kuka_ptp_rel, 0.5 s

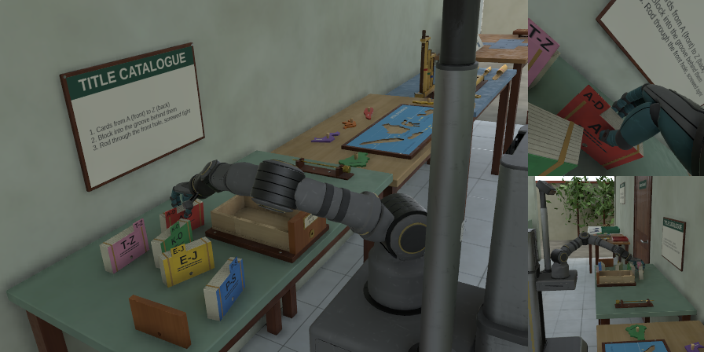R joints 134 -62 112 88 108 23 -57, 681 -6 69, 34 -6 -94, 92 -19 34, 25, tips 13 19 104, 19 57 105, 3 57 105. Torso joints 501. Base. Camera -237 844 677, 55 -74 -39, -82 -57 -7

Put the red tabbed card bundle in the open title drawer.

PTP_REL {A1 -1.07, A2 3.78, A3 -3.50, A4 -1.40, A5 -12.17, A6 2.30, A7 10.00}
GRIP(10.4)
